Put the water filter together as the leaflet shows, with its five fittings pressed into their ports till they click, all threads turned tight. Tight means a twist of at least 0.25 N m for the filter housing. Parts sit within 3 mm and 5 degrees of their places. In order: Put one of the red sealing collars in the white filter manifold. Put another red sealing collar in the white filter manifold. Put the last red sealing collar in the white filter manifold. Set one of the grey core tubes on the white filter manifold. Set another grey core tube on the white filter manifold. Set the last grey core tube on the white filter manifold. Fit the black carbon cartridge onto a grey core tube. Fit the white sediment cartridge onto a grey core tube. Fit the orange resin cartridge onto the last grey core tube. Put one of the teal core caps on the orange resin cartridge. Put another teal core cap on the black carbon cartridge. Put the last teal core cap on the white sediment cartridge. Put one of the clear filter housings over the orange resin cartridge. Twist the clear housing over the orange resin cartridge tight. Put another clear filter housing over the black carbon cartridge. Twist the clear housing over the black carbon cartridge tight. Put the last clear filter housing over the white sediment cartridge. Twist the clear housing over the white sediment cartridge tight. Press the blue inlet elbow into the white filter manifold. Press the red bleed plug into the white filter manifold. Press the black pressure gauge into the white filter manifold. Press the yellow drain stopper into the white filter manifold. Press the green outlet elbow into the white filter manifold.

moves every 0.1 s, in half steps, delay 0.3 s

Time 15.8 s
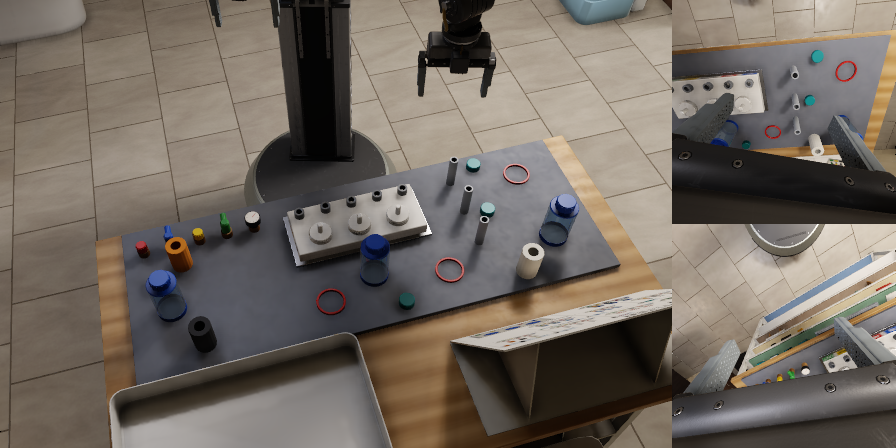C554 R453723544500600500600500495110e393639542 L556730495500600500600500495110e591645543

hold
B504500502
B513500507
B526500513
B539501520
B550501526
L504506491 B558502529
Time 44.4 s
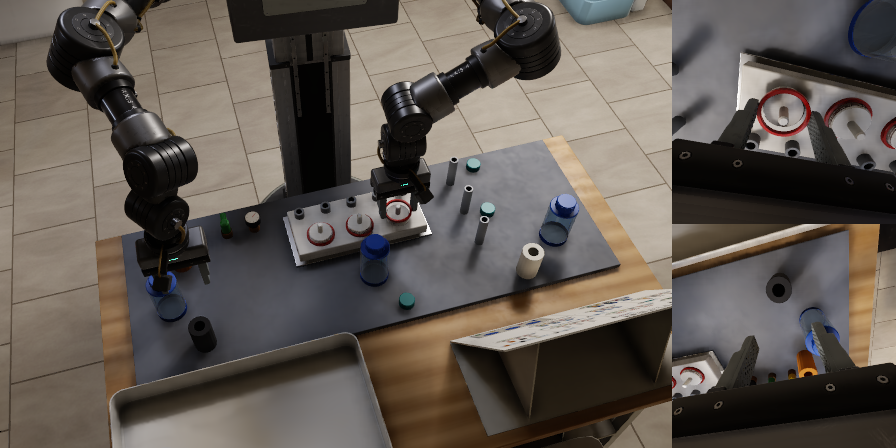C554 R432757405500600500403500474062e404668457 L530786465500600500403500474058e581687480

L500512500
hold
L500500500
hold
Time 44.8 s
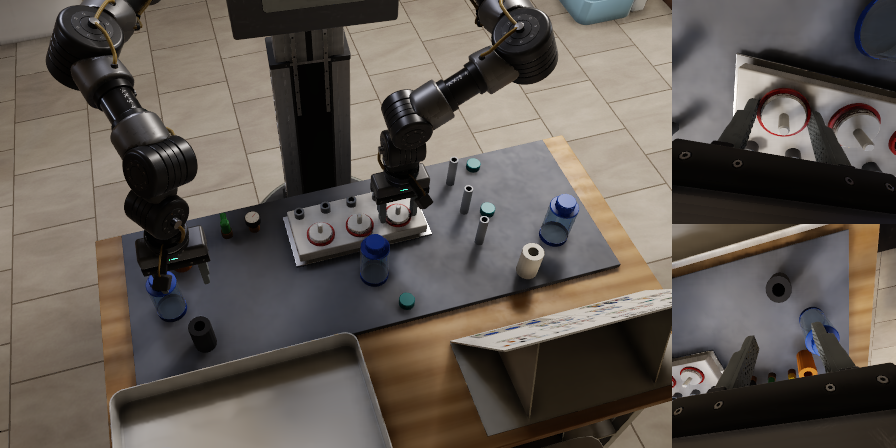C554 R432757405500600500403500474062e404667457 L530790466500600500403500474058e581690480

hold
L500500500500500500514
hold
hold
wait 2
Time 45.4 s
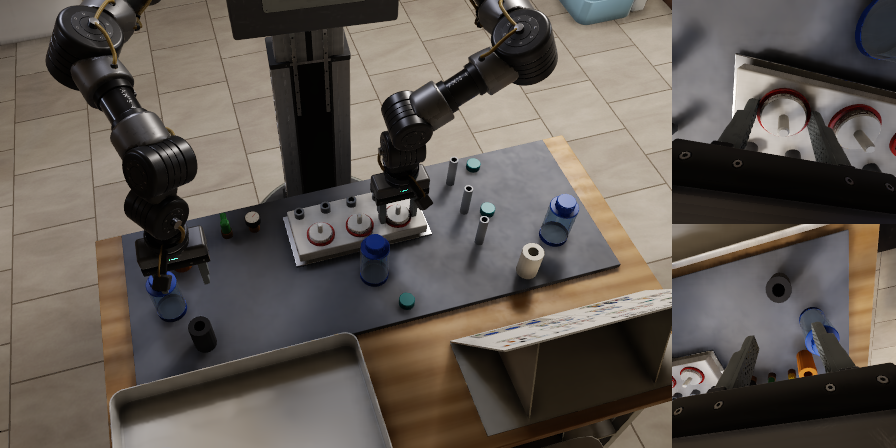C554 R431757405500600500403500474062e404667457 L530790465500600500403500474058e581690480

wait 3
L500476500
L500450500
L500430500
L504430506500500500468
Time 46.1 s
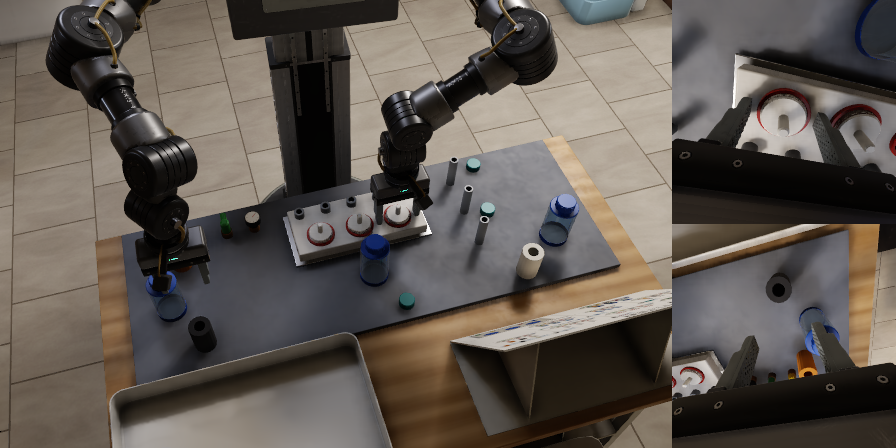C554 R432757405500600500403500474062e404667457 L530789466500600500403500474072e581690480

L520432520
L539442537
L564462559
L579482574e586480542
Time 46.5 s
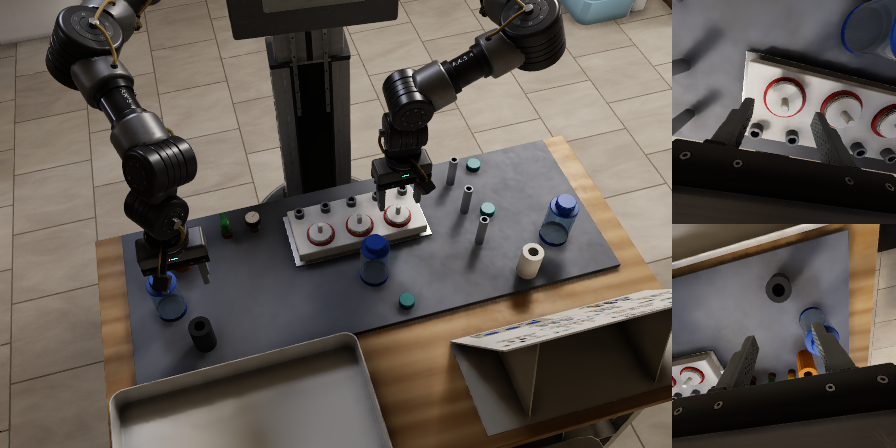C554 R431757405500600500403500474062e404667457 L531775467500600500403500474052e584680481

L588498582
L587506584
L583512580
L577516573
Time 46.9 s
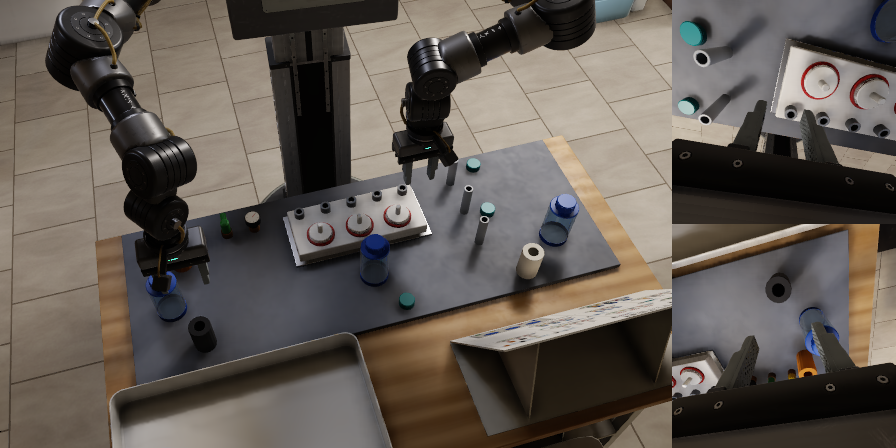C554 R432757405500600500403500474062e404667457 L546770479500600499403500474040e600676489

L558518556
L539518537
L519512517
hold
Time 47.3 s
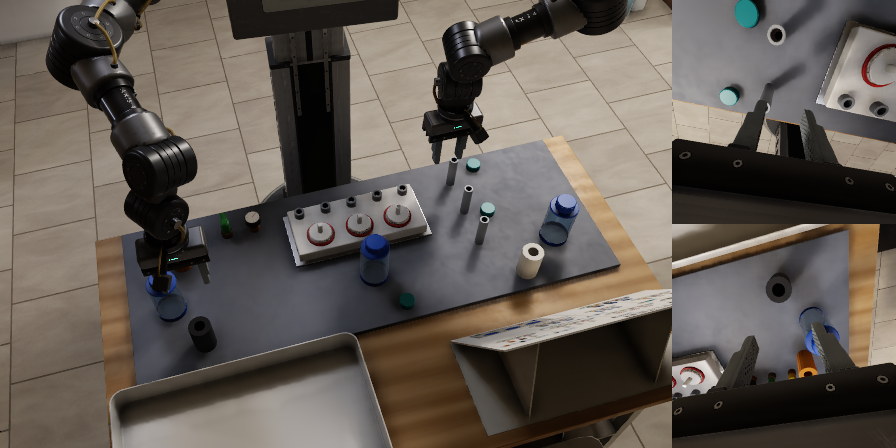C554 R432757405500600500403500474062e404667457 L560773494500600500403500474040e615679500

hold
hold
hold
L500518500
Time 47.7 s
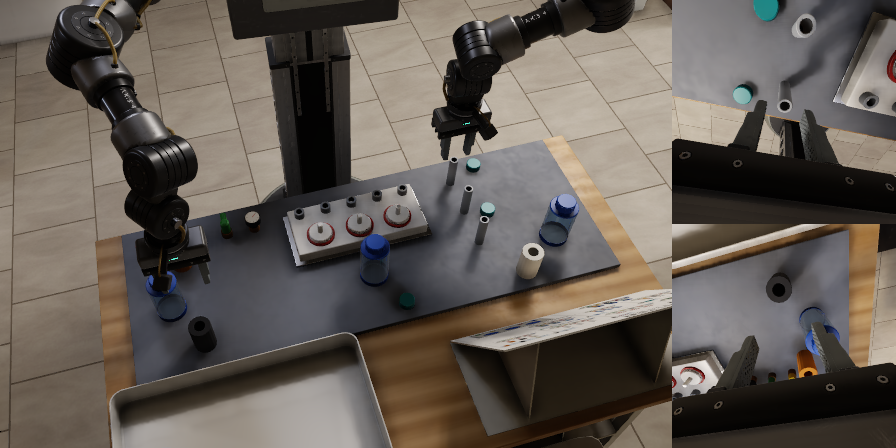C554 R432757405500600500403500474062e404667457 L563775496500600500403500474040e617681502

L501536498
L501548498e495532496
L499546497
L498536499
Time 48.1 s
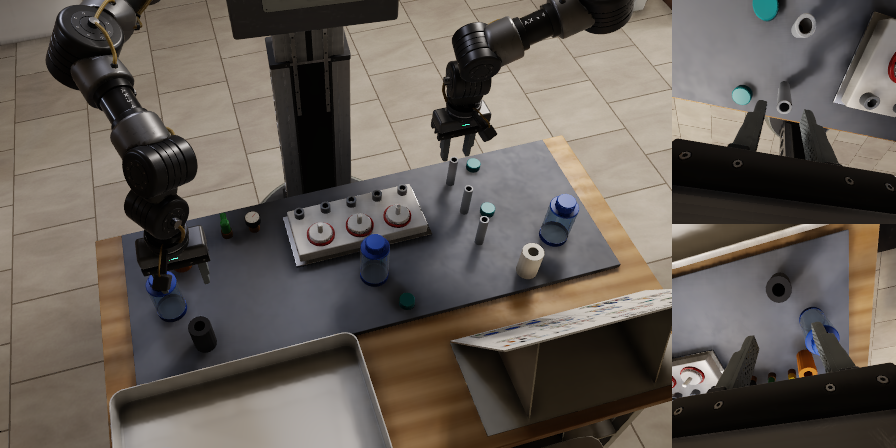C554 R432757405500600500403500474062e404667457 L563778496500600500403500474040e617683502

L499524502
L500512500
hold
hold
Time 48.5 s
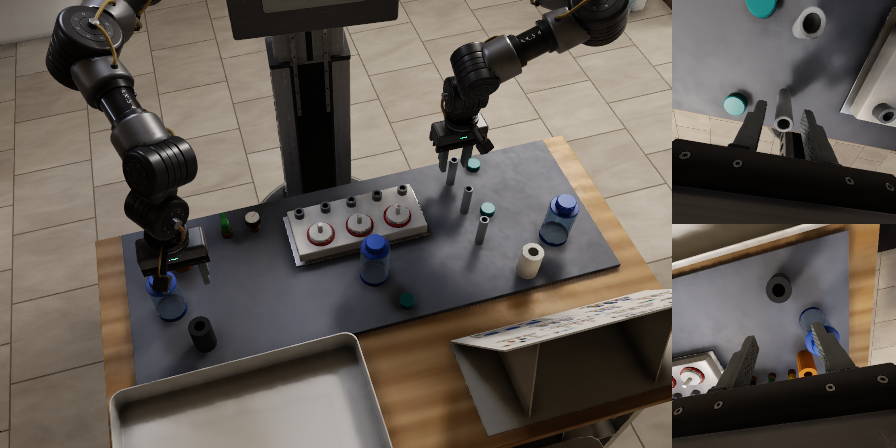C554 R432757405500600500403500474062e404667457 L562785495500600500403500474040e616687501

L500500500500500500460
hold
hold
hold
hold
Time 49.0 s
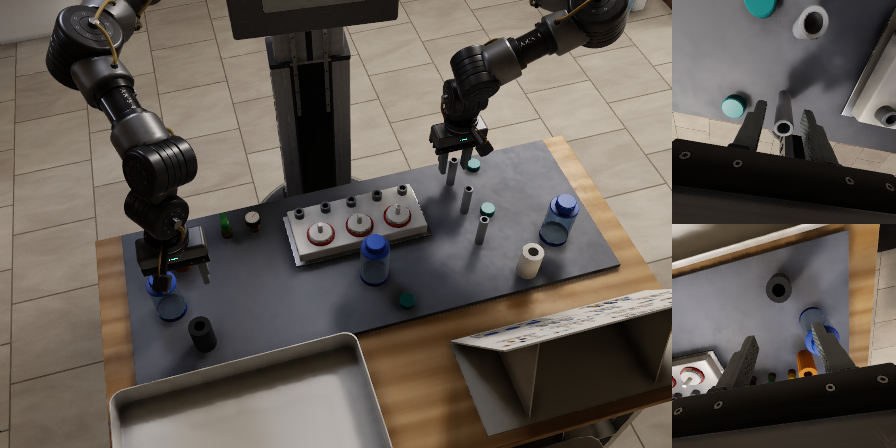C554 R432757405500600500403500474062e404667457 L563786495500600500403500474039e616689501

hold
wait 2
L499478502
L496454498
L475440487
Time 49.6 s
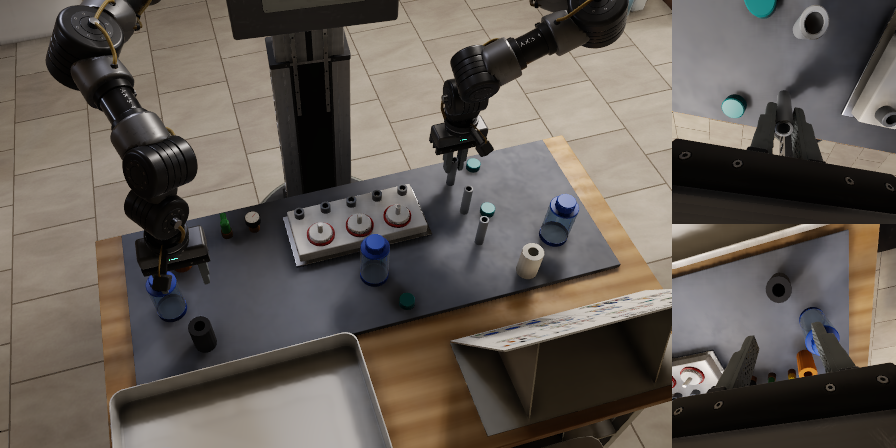C554 R432757405500600500403500474062e404667457 L563786495500600500403500474018e616689501

L450442474
L426450459
L413458449
L406466446e410466441
